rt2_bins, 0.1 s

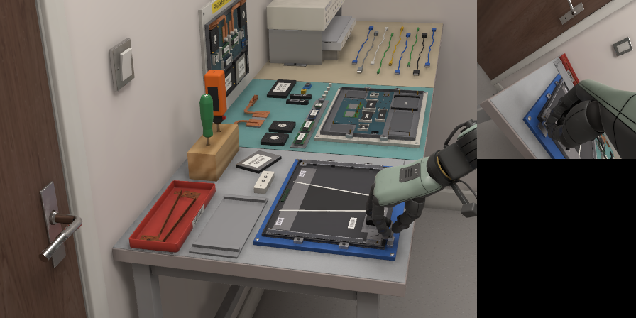R 455 67 39, -5 -41 -91, 95 -32 9, 0, tips 19 48 149, 31 66 150, 8 65 150, -13 51 67. Base. Camera 883 1237 753, -11 -90 -42, -99 14 -5

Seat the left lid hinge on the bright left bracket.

0 128 128 127 129 128 128 255 128 128 128 128 128 128 128 128 128 128 128 128 128 128 128
